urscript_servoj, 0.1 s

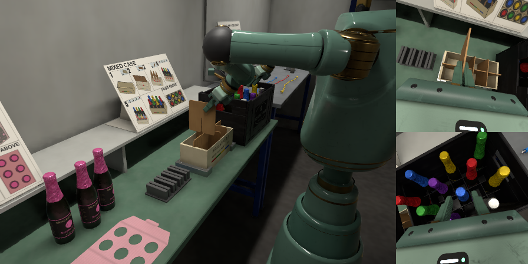R joints 42 68 -47 123 65 -92 -86, 484 -366 265, 59 -17 -79, -27 -96 1, 46. L joints 100 28 -116 117 66 -85 -51, 507 103 261, 65 0 -76, 0 -100 0, 2. Torso joints 398. Base. Camera 41 994 610, 45 -79 -41, -87 -50 1
servoj([0.7297, 1.1882, -0.8173, 2.1503, 1.1287, -1.6084, -1.5072]) # right
rq_move(149) # right
servoj([1.7529, 0.4925, -2.0265, 2.0361, 1.1450, -1.4842, -0.8838]) # left
rq_move(250) # left
set_torso([0.398])
set_base([0.000, 0.000, 0.0000])

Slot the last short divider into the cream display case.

servoj([1.7231, 0.4856, -2.0365, 2.0190, 1.1105, -1.4750, -0.8771]) # left
rq_move(248) # left
